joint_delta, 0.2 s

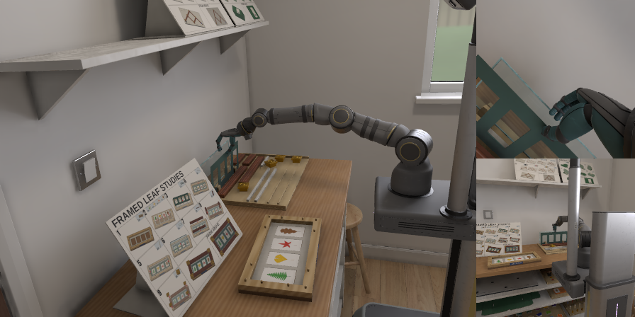R joints 17 67 36 34 -38 28 5, 782 -52 156, 34 0 -94, 94 -1 34, 21, tips 13 23 105, 17 56 105, 3 56 105. Torso joints 558. Base. Camera 199 1364 702, 32 -88 -36, -95 -32 -7

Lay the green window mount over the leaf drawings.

R504502489524497475513501t500500500i500500500m500500499 B500500500
